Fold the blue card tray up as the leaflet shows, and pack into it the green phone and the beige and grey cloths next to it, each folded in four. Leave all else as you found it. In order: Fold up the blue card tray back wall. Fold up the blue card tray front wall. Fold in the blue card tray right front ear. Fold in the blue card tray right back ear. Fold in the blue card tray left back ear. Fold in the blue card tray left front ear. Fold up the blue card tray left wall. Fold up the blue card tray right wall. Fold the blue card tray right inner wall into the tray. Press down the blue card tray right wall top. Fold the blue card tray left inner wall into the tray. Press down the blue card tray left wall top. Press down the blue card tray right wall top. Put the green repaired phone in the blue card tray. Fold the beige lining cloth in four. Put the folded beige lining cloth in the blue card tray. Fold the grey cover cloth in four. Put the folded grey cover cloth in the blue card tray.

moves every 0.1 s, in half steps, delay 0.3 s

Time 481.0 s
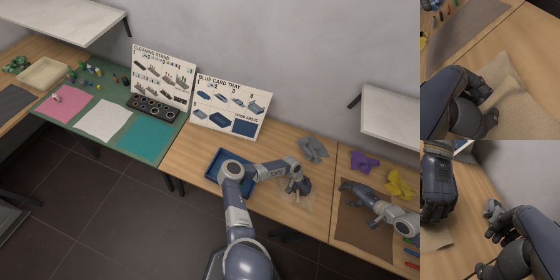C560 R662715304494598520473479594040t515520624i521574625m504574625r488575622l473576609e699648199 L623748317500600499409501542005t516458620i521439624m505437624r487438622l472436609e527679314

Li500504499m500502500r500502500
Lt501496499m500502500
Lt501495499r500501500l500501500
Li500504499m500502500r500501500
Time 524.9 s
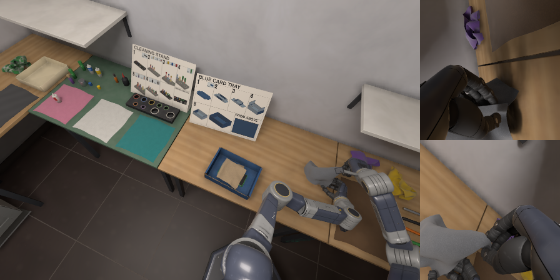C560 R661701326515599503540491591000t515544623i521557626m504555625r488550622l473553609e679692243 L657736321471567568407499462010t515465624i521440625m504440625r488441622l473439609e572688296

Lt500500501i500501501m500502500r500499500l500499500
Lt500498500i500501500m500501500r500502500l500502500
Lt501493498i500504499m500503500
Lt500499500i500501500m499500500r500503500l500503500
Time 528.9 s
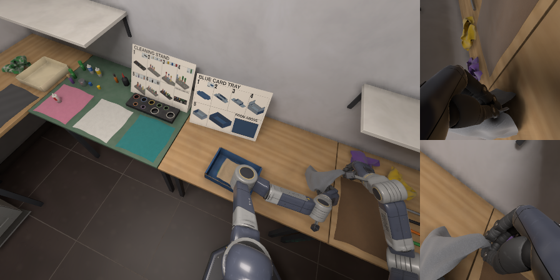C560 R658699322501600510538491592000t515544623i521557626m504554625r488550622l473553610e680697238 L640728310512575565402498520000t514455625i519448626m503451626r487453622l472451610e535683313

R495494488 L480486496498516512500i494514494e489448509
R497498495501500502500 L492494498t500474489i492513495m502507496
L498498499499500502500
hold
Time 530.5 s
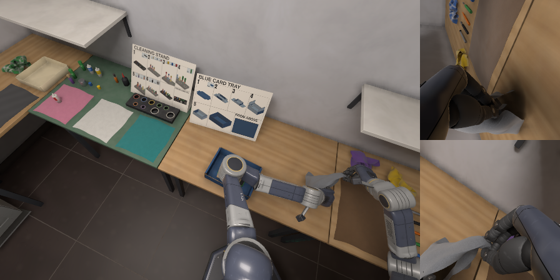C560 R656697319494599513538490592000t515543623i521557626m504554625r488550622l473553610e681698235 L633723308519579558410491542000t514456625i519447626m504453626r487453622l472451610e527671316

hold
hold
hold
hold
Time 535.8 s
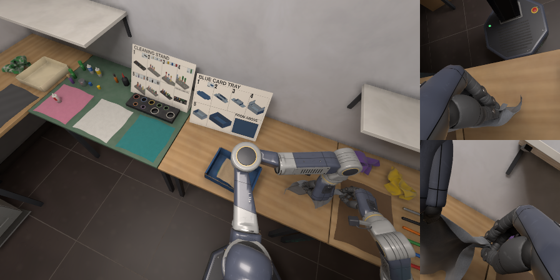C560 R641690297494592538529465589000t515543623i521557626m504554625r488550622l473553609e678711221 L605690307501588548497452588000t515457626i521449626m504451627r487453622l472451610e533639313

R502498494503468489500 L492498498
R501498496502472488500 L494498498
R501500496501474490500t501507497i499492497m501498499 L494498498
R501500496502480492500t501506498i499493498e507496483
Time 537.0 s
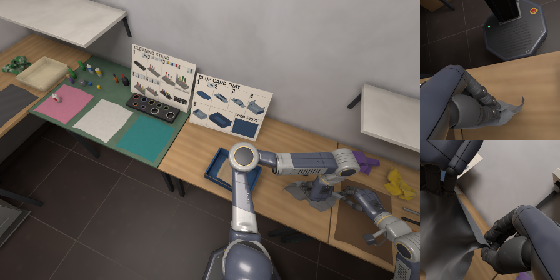C560 R642690296494592538484461591000t516543623i522557626m504554625r488550622l473553609e681711211 L603690307501588548497452588000t515457626i521449626m504451627r487453622l472451610e531640313

hold
hold
hold
hold
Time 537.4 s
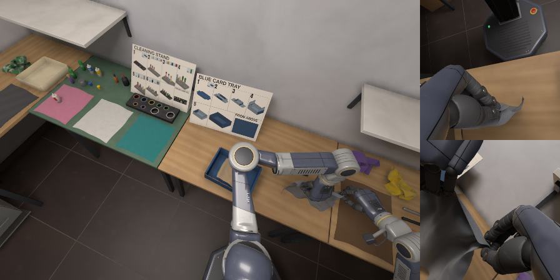C560 R642690296494592538484462591000t516543623i522556626m504554625r488550622l473552610e680711211 L603690307501588548497452588000t515457626i521449626m504451627r487453622l472451610e531640313

hold
hold
hold
R492500491 L492500491
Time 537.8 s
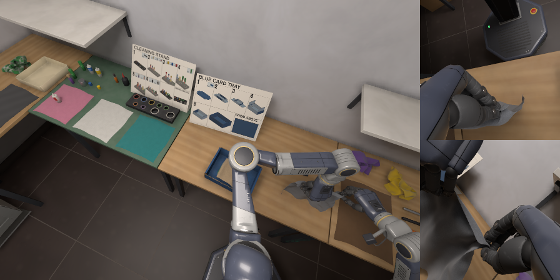C560 R642690296494592538484462591000t516543623i522556626m504554625r488550622l473552609e680711211 L603690307501588548497452588000t515457626i521449626m504451627r487453622l472451610e531640313

R484500485 L486500485
R478502483 L480502482
R476506482 L479506481
R480512490r500499500 L481512488e485500500
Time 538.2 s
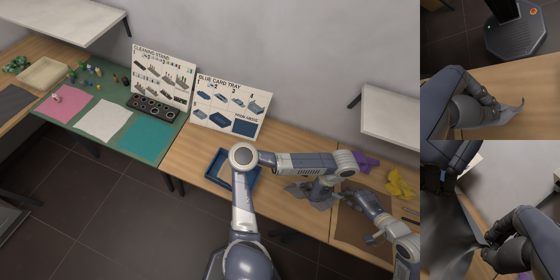C560 R640691294494592538484461591000t516543623i522556626m504554625r488550622l473552609e680712211 L602690305501588548497452588000t515457626i521449626m504451627r487453622l472451610e530640313

R486516498 L486518498
R493522510 L493524510
R498528520 L498528520
R503528524 L501528523
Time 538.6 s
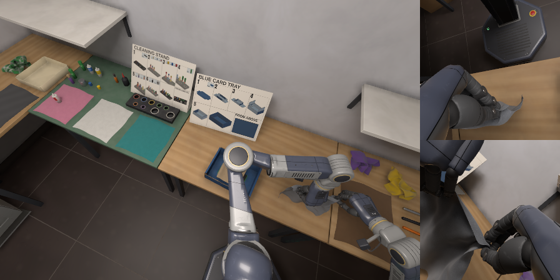C560 R636693293494592538484461591000t516543623i522556626m504554625r488550622l473552609e677714210 L598693303501588548497452587000t515457626i521449626m504451627r487453622l472451610e527640313

R508526523 L503526524502500499500
R510524522 L508524523
R512522522 L510524524504500499500e508508502
R514522523 L511524524e512506502
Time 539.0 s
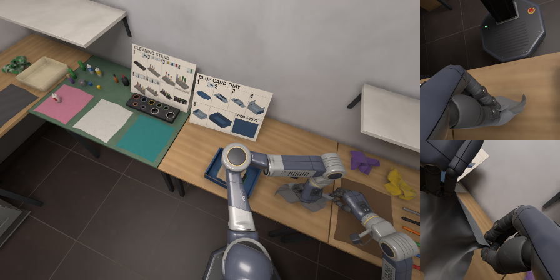C560 R637699297494592538484462591000t516543623i522556626m504554625r488550622l473552609e674717209 L599699308501588548496452588000t515457626i521449626m504451627r487453622l472451610e526643314

R511524524 L511522524502502499500
R511524526 L510520524502502499500
R511522526 L508520523504500499500
R510522524 L510522524504500499500
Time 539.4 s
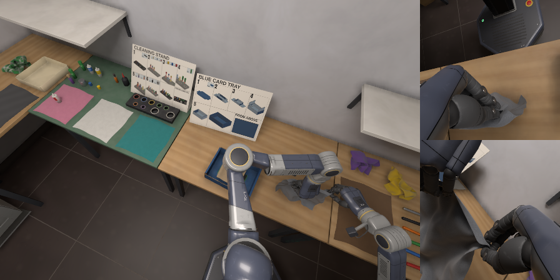C560 R640704303493592538484462591000t516543623i522556626m504554625r488550622l473552609e672720208 L601704314501586550497450586000t515457626i521449626m504451627r487453622l472451610e528646315

R510524522e500500500 L510524524502500499500
R512524522 L510524524503500497500
R511522524 L510522522
R510522524 L508522521504502499500
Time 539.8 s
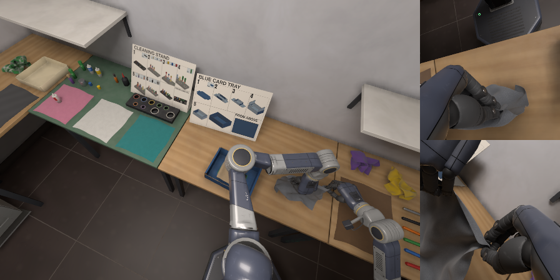C560 R643711309494592538484462591000t516543623i522556626m504554625r488550622l473552609e671721208 L604710320502585552497448585000t515457626i521449626m504450627r487453622l472451610e531650315

R510522524 L508522521e515506500
R510522524 L510522524502500499500
R510522522 L510522522503500497500
R510520522 L509522519
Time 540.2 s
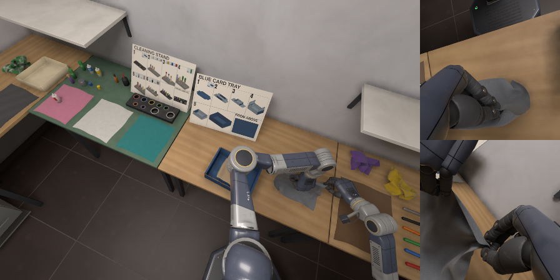C560 R645715314494592538484462591000t516543623i522556626m504554625r488550622l473552609e670721209 L606715325503584554497446584000t515457626i521449626m504450627r487453622l472451610e532652316

R509516519 L507520519502500499500
R506512514 L504514516504500499500
R503508509 L502508509
hold
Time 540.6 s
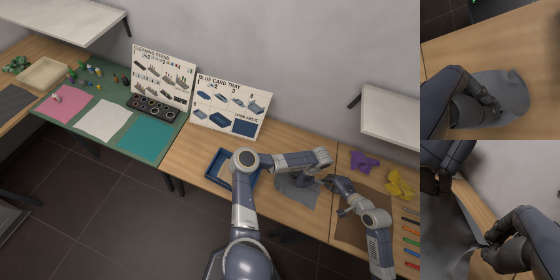C560 R648721320493592538484462591000t516543623i522556626m504554625r488550622l473552609e670721211 L609720331503583556496444583000t515457626i521449626m504450627r487453622l472451610e535655316

L498500499
hold
hold
L498498499
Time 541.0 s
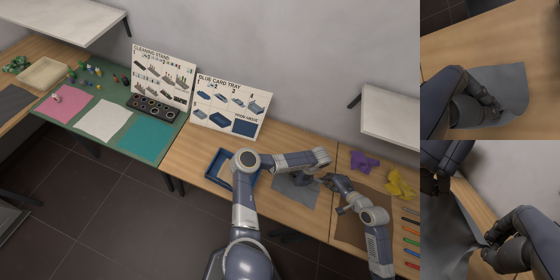C560 R648722322494592538484462591000t516543623i522556626m504554625r488550622l473552609e670721211 L609722332504582557496443582000t515457626i521449626m504450627r487453622l472451610e536656316

hold
R499500498
R493500494500502500500 L494500498501502498500
R489502488501504498500 L491502495501504498500
R484504483501506498500 L487506494499504498500
R482508478501506498500 L483508493499506498500
R478514475499508498500 L484510491499508496500
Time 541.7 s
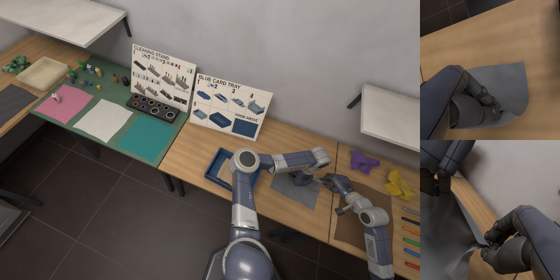C560 R647722321495592538485461591000t516543623i522556626m504554625r488550622l473552609e668722211 L609722332505582557497443582000t515457626i521449626m504450627r487453622l472451610e535656316

R478516475499508498500 L483514488499508496500
R478518475501506498500 L483516488499506498500e481504501
R480522475500506500500 L484520491498506499500
R482524476500506500500 L486522490496506499500
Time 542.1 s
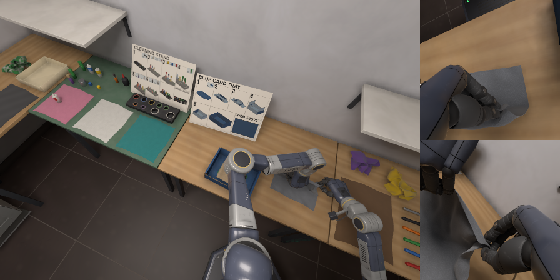C560 R643725316498592538490462592000t516543623i522556626m504554625r488550622l473552609e661727207 L606725330510582556500444583000t515457626i521449626m504450627r487453622l472451610e530658316

R484524476499506498500e454518473 L486526490496506499500
R484526478499506498500e449516474 L488526490498506499500
R484526478500506500500e437518475 L489526486498506501500
R484526478500506500500e409520477 L489526486496504501500
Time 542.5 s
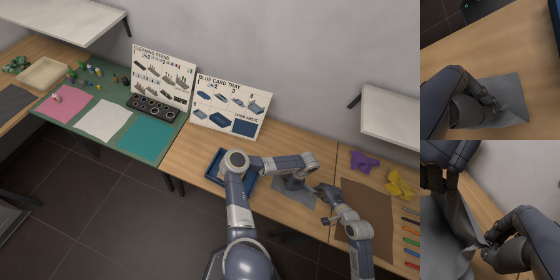C560 R639730311501592538494462592000t516543623i522556626m504554625r488550622l473552609e650732200 L603730328513584553504446584000t515457626i521449626m504450627r487453622l472450610e527660316

R485526479e366516487 L489526486496504501500
R487524481500504500500e334502502 L489526486498504501500
R486524483500504500500e352488506 L489524488498504501500
R488522484 L491524489
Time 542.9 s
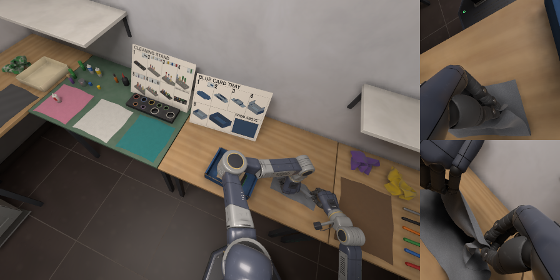C560 R636736306502592538498462592000t516543623i522556626m504554625r488550622l473552609e628736196 L601736325514585551507448585000t515457626i521449626m504450627r487453622l472450610e526664316

R490524484498502499500 L493522489498502499500
R493520488 L495518490
R497516491500502500500 L496512493500502500500
R498508493 L497506495
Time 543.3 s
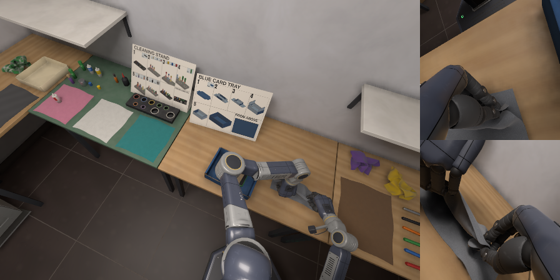C560 R634742303503592538500462593000t516543623i522556626m504554625r488550622l473552609e604733196 L599742323514586549509449586000t515457626i521449626m504450627r487453622l472451610e525667316

hold
hold
hold
hold
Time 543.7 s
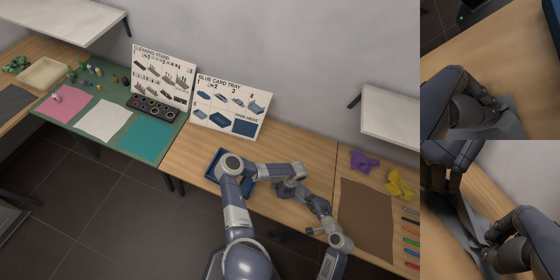C560 R633744302504592538501462593000t516543623i522556626m504554625r488550622l473552609e600731194 L598744322515586549510450586000t515457626i521449626m504450627r487453622l472451610e524668316

hold
R502498499
hold
R501500498
L501500498
hold
Rr500501500l500501500 L501498498
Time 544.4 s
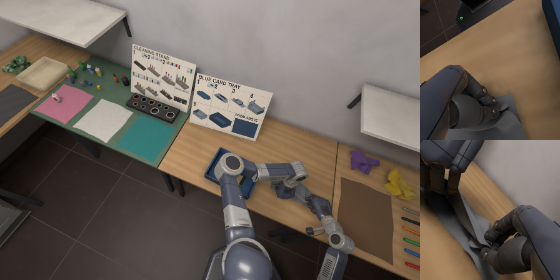C560 R633744302504592538501462593000t516543623i522556626m504554625r488550622l473552609e600732195 L598744322515586549510450586000t515457626i521449626m504450627r487453622l472451610e524668316

R501498496t500502499i499496498m499500500r500503500l499503500 L500494500t503472489i498515494
R501496496t499494501i499502499m500504501r500507500l499508500 L500492500
R501496496t499488501i499506499m500509500r500512500l498512500 L500494500
R501496496i500505500m500506500r500508500l500506500 L500494500
R501496496t500488500i500509500m500509500r500512500l500508500 L501492498
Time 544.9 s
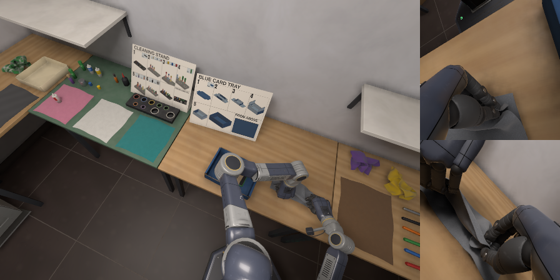C560 R633743302503593538501462593000t515542623i521557625m504555625r488552622l472555609e600732195 L599743322515586549510450586000t514457626i520449626m504450627r487453622l472451610e524668316

R505494497501498498500t500494500i500504500m500504500r500506500l501506500 L501490498t504473489
R512486495501496496500t500494500i500506500m500506500r500507500l500508500 L502484501
R519474493500490492500t500496500i500505500m500505500r500505500l500507500 L505476504501500502500
R528464492498484485500t500496500l500505500 L508466507e514478502
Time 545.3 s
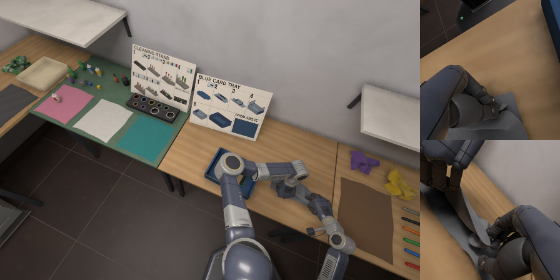C560 R634743302504592538500462593022t515529624i521565625m504565625r488566622l472566610e601732195 L599742323515586549510450586000t514457626i520448626m504450627r487453622l472451610e524667316

R532458491498480480500 L512458508501498504500e516470503
R525458493498474479500e572514503 L516452511503498505500e525472501
R516462496497472476500e628500505 L521450513503500505500e529474500
R515468500496468472500e651494504 L521448515503498505500e532474499
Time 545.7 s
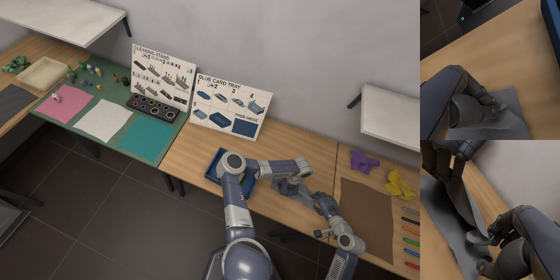C560 R639737301509592538489463592030t515525624i521569625m504570625r488570622l472572610e610735195 L600736324513586549511449586000t514457625i520449626m504450627r487453622l472451610e526664316

R506470508500468473500e628486513 L523446513e530474497
R506486508499472475500 L523442515503498505500
R502492509497472474500 L520440517
R501494511497472474500 L523438515503500505500
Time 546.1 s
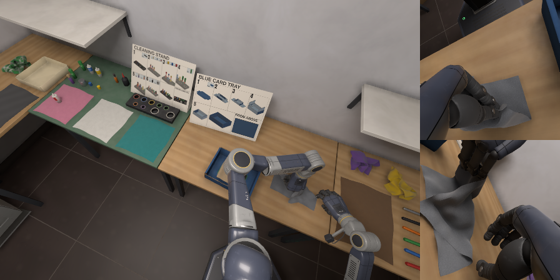C560 R643729301518591539463470588031t515524624i521570625m504570625r488570622l472573610e636735197 L604725327510586551511448585000t514457625i520449626m504450627r487453622l472451610e531658316

R498496512497472476500 L525434514503498505500
R494498513499472477500 L529430513503498505500e546464487
R492500514499472475500 L530428511503498505500e549464483
R488504513499474477500 L531430509503498505500e552468480
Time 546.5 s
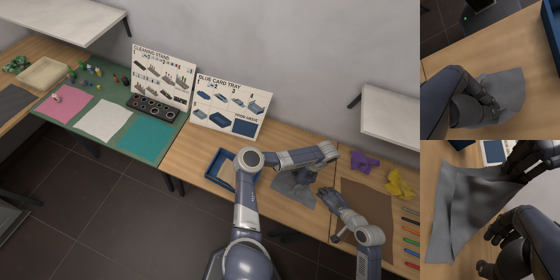C560 R644728304527587542438483576031t515524624i521570625m504570625r488570622l472573610e657729201 L610709332506585552512448584000t514457625i520449626m504450627r487453622l472451610e541650315

R488506513498478480500 L527438508503498505500e550476480
R490506512498484487500 L519452506e539480482
R492504506500490492500 L511470503
R493500502501496496500 L504486501502500501500
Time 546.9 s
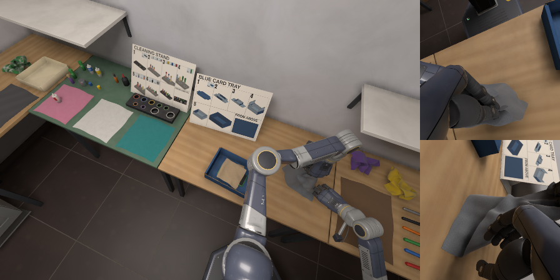C560 R642728307533582547422496562031t515524624i521570625m504570625r488570622l472573610e665724206 L617694334501585553513447584000t514457625i520449626m504450627r487453622l472451610e551643310

hold
hold
hold
hold
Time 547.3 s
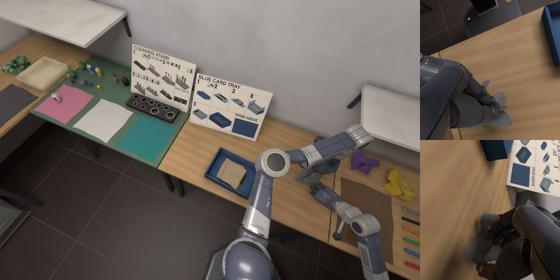C560 R641729309535581548419500559031t515524624i521570625m504570625r488570622l472573610e667723208 L619690335501584554514447583000t514457625i520449626m504450627r487453622l472451610e554641309

hold
hold
R497500497 L496500499
hold
